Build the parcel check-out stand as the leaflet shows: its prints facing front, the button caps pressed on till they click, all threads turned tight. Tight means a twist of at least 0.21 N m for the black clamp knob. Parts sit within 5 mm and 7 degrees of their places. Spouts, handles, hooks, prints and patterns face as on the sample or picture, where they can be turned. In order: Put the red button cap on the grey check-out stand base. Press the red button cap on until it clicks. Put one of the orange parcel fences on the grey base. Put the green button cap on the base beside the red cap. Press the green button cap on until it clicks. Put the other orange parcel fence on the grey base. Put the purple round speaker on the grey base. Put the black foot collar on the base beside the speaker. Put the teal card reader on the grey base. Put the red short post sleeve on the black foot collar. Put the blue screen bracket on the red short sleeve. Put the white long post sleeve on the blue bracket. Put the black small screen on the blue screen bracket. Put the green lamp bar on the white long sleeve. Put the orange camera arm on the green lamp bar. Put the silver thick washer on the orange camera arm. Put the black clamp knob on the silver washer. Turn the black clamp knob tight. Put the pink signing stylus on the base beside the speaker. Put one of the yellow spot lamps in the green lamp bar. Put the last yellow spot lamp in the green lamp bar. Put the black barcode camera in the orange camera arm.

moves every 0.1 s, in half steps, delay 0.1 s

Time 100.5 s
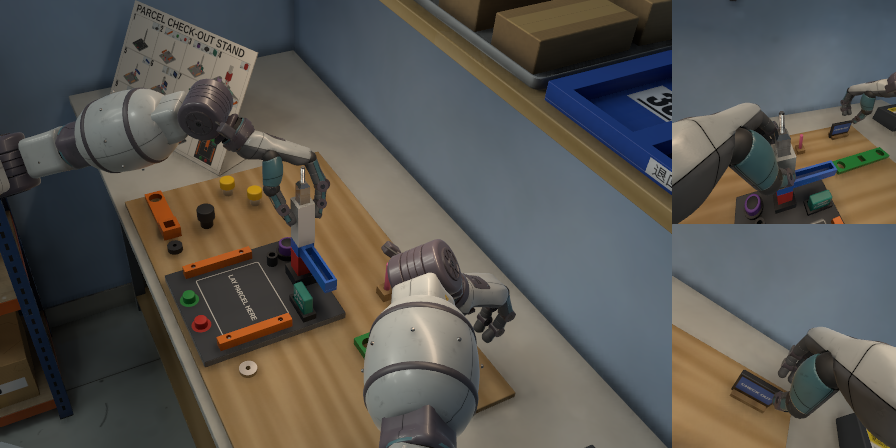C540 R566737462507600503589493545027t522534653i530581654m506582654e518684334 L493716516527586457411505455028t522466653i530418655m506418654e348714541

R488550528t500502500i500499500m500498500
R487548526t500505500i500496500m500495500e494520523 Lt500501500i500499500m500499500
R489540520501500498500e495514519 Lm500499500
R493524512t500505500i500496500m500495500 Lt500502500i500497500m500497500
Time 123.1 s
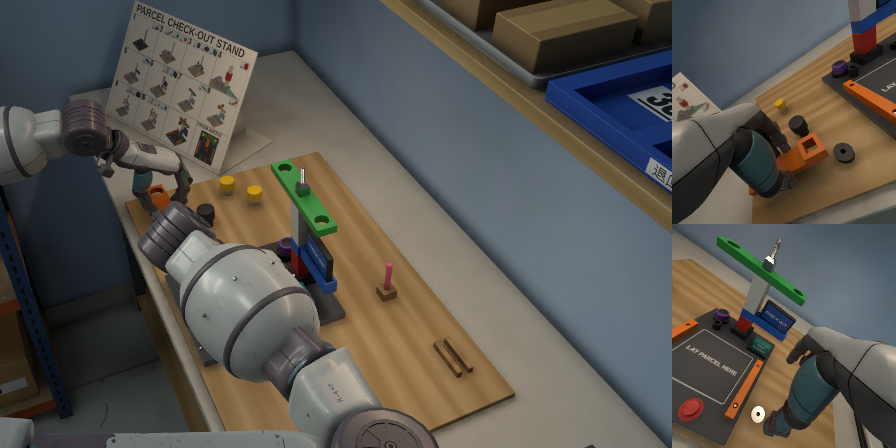C540 R476729464500600500589500545066t522500653i522619654m509554593e519677358 L421748559504600503416505447032t521471653i531419655m507418654e284708518

Rt500510500i500489500 L569450442500464500500
Rt500510495i499489499 L557460454500470500500
Rt501511488i500489493 L543470462498478499500e555450556
Rt502510484i501489488 L536474467498482499500e546420562
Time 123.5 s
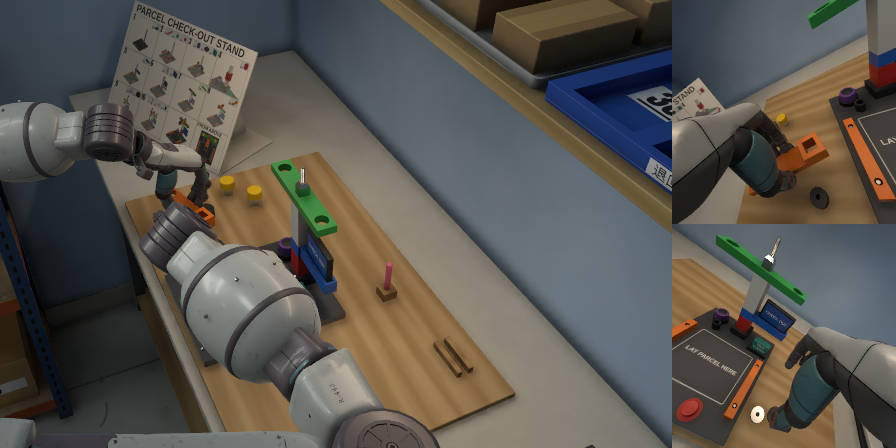C540 R476729464500600499589500545046t522514651i521605654m509554593e519677358 L434738548503600504431505428032t522471653i531419655m507418654e298705530

Ri503490484 L533474468498484499500e550410560
Rt501505491i501497492 L528476474500484500500e550432547
Ri501497492 L525478479500486500500e547478527
Rt500502497 L523480480498486499500e547524512
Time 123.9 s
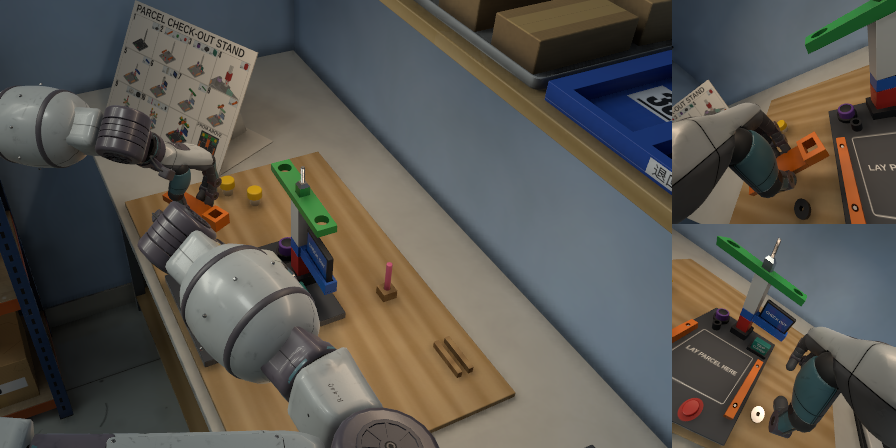C540 R476729464500600499589500545031t524523636i524594639m509554593e519676358 L440733542503600504441505420032t522471653i531419655m507418654e308689542

L525478479498486499500e554552502
Rt501500499 L523478477499488502500
R500500500t500500499 L527472476499484502500
L531462471500480500500t505466490
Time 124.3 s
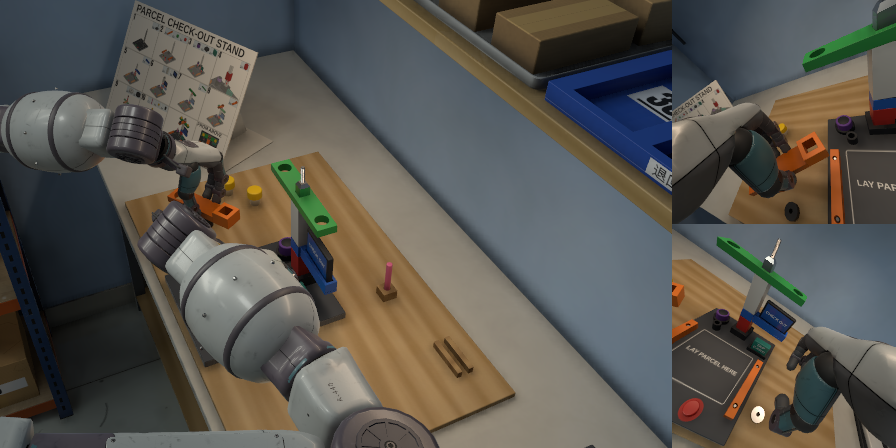C540 R476729464500600500589500545029t524524633i524592635m509554593e519676358 L444729538503600504448505414032t522471653i531419655m507418654e319697543

L536450467500476500500
L531452471500478500500
L522462479500486500500
L513472487500490503500e547488512
